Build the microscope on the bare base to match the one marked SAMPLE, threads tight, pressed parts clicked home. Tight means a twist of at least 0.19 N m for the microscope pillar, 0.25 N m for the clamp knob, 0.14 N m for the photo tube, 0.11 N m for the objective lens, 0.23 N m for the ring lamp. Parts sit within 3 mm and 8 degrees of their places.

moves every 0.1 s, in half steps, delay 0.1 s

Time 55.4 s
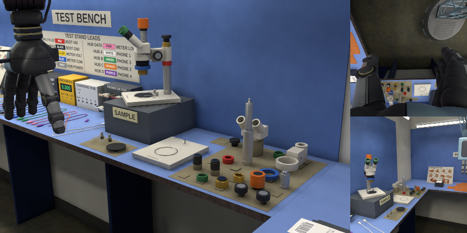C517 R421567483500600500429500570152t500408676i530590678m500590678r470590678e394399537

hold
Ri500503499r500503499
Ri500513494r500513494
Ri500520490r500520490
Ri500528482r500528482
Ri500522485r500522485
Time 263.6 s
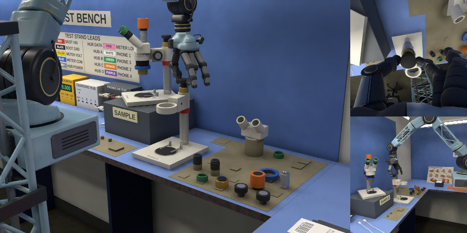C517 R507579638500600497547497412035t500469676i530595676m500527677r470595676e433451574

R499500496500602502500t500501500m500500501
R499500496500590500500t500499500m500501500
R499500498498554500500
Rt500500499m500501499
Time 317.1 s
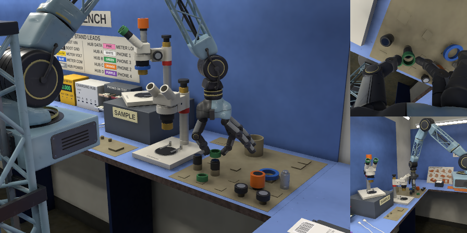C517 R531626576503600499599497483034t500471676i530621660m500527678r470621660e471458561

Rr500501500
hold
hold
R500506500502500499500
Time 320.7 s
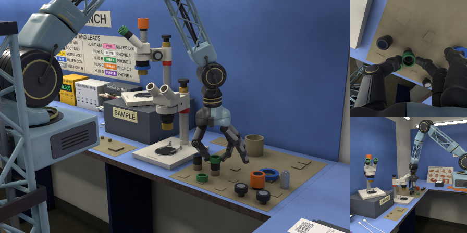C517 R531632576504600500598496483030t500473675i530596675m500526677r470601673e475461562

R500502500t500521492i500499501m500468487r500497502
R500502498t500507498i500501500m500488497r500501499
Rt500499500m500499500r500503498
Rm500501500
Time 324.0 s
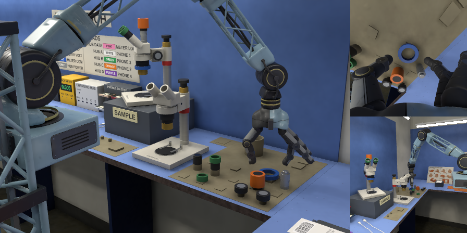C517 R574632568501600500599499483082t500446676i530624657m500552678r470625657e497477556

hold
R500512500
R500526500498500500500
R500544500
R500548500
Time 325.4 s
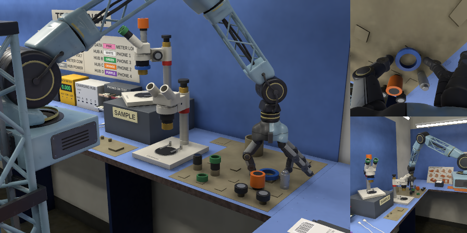C517 R575643568501600499599499483071t500451676i530624657m500546678r470625657e501484558

Rt500503500i500499501m500495500r500499501
Ri500501500m500499500r500500499
Rt500501500m500498500
Rt500505499i500497503m500493499r500498501
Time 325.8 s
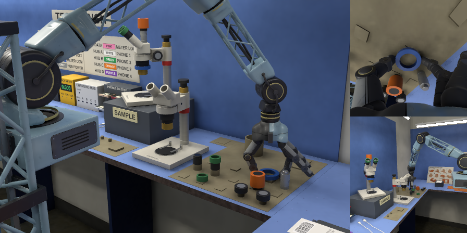C517 R575643568501600499599499483063t500455676i530625657m500541678r470623658e501484558

Rt500508499i500493506m500488498r500494505
Rt500509499i500490508m500488498r500493506
Rt500509499i500491507m500488498r500492506
Ri500492506m500488498r500492506
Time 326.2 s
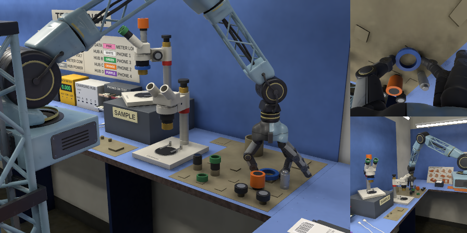C517 R575643568501600499599499483059t500457676i530617663m500539678r470618662e501484558

Ri500492505r500492505
Ri500492505r500492505
Ri500492505r500492505
R498492500i500492505r500493504
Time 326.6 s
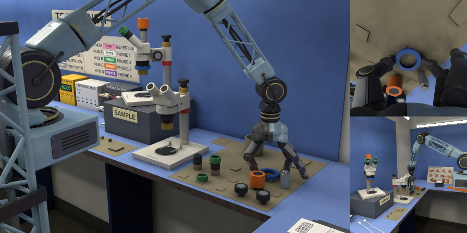C517 R575643568501600499599499483059t500457676i530607670m500539678r470609668e501484558

R498480500i500492504r500493504
R500458500i500495502r500493504
R500434500i500497501
R500426500i500496502r500495503
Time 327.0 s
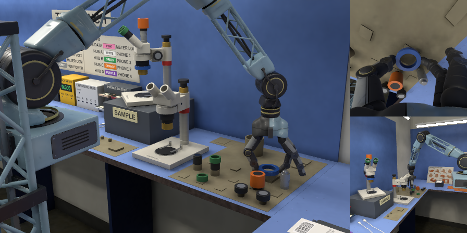C517 R575637568501600499599499483059t500457676i530599674m500539678r470601673e499481557

R500430500i500496502r500495503
R500448500
R500464500
R500480500
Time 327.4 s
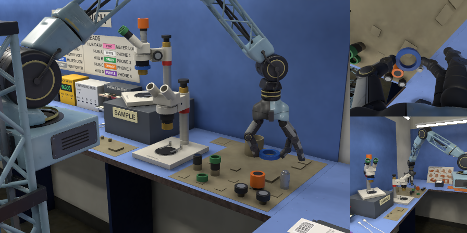C517 R574624568501600499599499483059t500457676i530595676m500539678r470595676e494473556

R500492500
hold
hold
B497500500
B487500500
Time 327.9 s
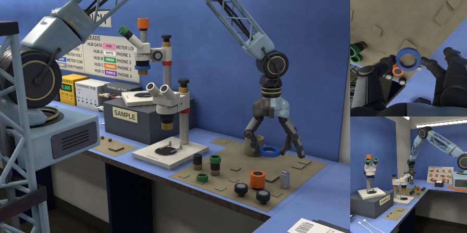C517 R574623568501600499599499483059t500457676i530595676m500539678r470595676e493472555

B472500500
B457500500
B447500500
B440500500
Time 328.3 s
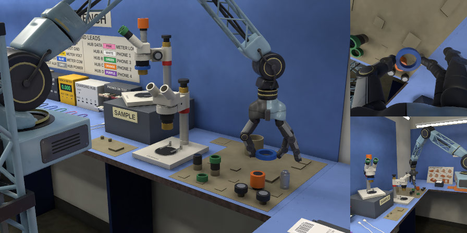C517 R569623560501600499599499483059t500457676i530595676m500539678r470595676e487472547

B436500500
B437500500
B442500500
B451500500
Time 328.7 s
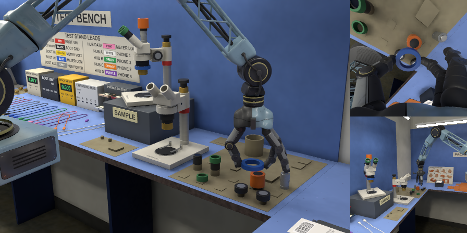C517 R554623539501600499599499483059t500457676i530595676m500539678r470595676e473472527

B463500500
B478500500
hold
hold
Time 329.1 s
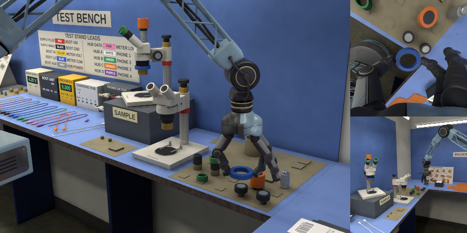C517 R545622526501600499599499483059t500457676i530595676m500539678r470595676e464472514

hold
hold
R495490511500492500500
R491480527500482500500
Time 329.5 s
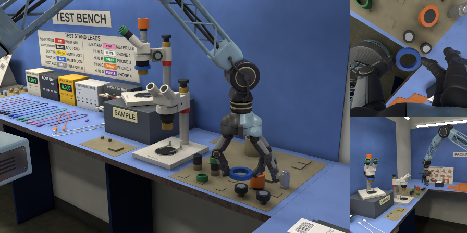C517 R545623526501600499599499483059t500457676i530595676m500539678r470595676e463472514

R485458552500466500500
R478438573500452500500
R473424592500440500500
R469420599500434500500
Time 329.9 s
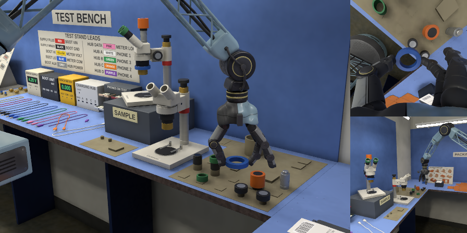C517 R542613538501600500599499511059t500457676i530595676m500539678r470595676e457465514

R470418602500432500500
R470416604500432500500
R470418604500432502500
R470416604500432502500
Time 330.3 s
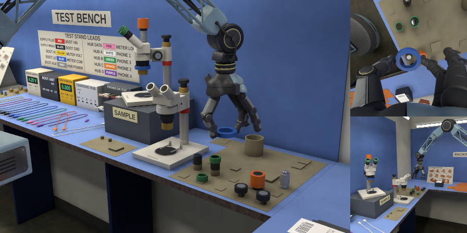C517 R536599556501600501586498551059t500457676i530595676m500539678r470595676e452461514

R470418604500432500500
R470416604502434500500
R469418606502434500500
R472422604500436500500
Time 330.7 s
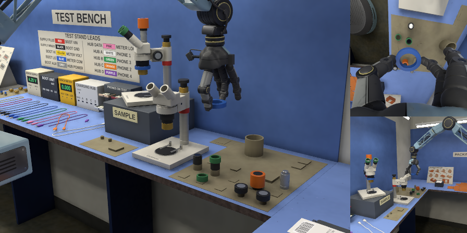C517 R529580580500600502547498588059t500457676i530595676m500539678r470595676e448458515

R473428609500438500500
R474434613500440500500
R473450617500438502500
R470470620500432502500
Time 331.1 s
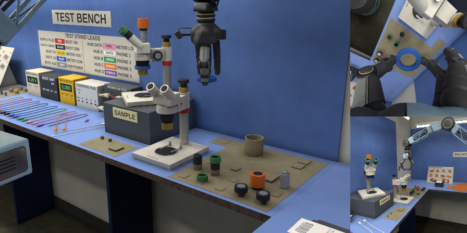C517 R524566599499600502510498600059t500457676i530595676m500539678r470595676e448461519

R469496624502424500500
R469516624502418500500
R468530618502420500500
R471534608500426500500
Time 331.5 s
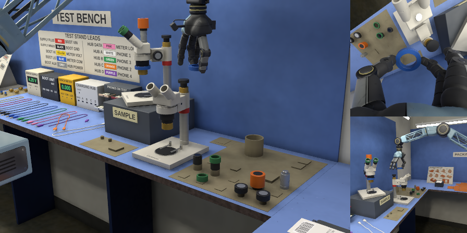C517 R518563624497600501458498591059t500457676i530595676m500539678r470595676e452476531

R476528589502438500500
R480522569502450499500
R488514547502466499500
R493510529500480500500
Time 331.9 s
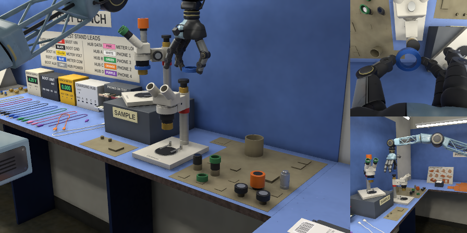C517 R512569644496600501420497559059t500457676i530595676m500539678r470595676e453501546

R497504514500492500500
R499504506
hold
hold
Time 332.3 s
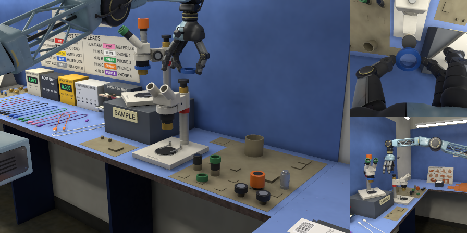C517 R511570647496600500416497555059t500457676i530595676m500539678r470595676e452505548

hold
hold
hold
hold
R499512498
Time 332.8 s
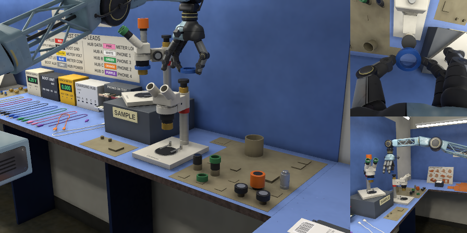C517 R511570647496600500416497555059t500457676i530595676m500539678r470595676e452505548

R497524497502498499500
R497528497
R499522498502500499500
R500512498507500496500
